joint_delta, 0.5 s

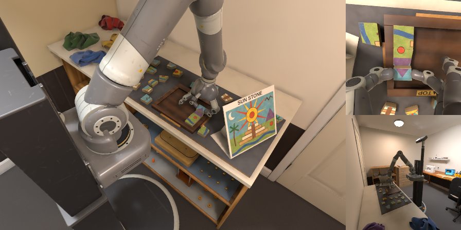R joints 15 33 16 122 -21 32 -97, 506 4 848, -1 5 -100, -15 99 5, 35, tips 0 -32 158, 30 97 176, 0 27 160, -30 97 176. Torso joints 764. Base. Camera -64 -411 1570, 46 49 -74, 75 -66 3

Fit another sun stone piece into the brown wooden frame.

R506507501505501483497504t500497500i500500500m500502500r500500500 B500500500
